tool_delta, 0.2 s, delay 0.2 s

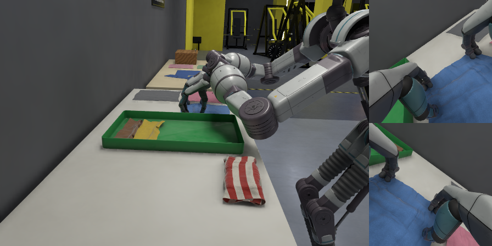R 68 437 1693, 5 100 0, -100 5 1, 53, tips 21 21 153, 30 94 154, 6 95 154. L 60 436 1493, 5 100 0, 100 -5 -8, 53, tips 21 -22 153, 30 -95 155, 6 -95 155. Base. Camera 465, 1 32 95, 100 -2 0

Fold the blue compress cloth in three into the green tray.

R500500509t501500500i500500500m500501500 L500500508t500500500i500499499m500500499 B500500500
